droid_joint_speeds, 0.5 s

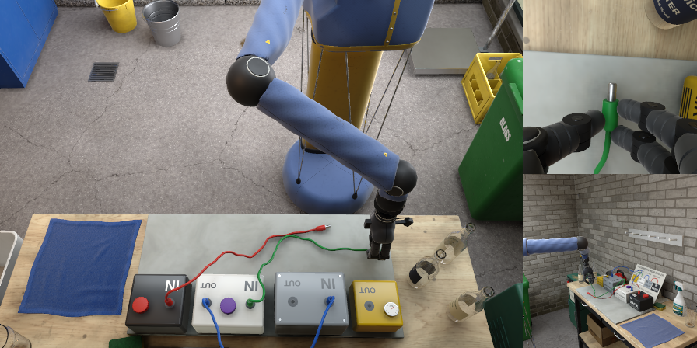R joints 91 22 -111 89 -65 -6 160, 841 -50 76, 14 2 -99, 99 -4 13, 8, tips 0 -16 176, 15 16 178, -15 12 178. Torso joints 881. Base. Camera 1317 -385 1283, -53 -1 -85, 2 100 -2

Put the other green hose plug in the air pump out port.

[0.14, 0.15, -0.09, 0.27, 0.16, -0.12, -0.46, 1.00, 0.000, -0.003, 0.000, 0.000, 0.002, 0.000, 0.000, 0.000, 0.000, -0.021, 0.000, 0.000, 0.000]
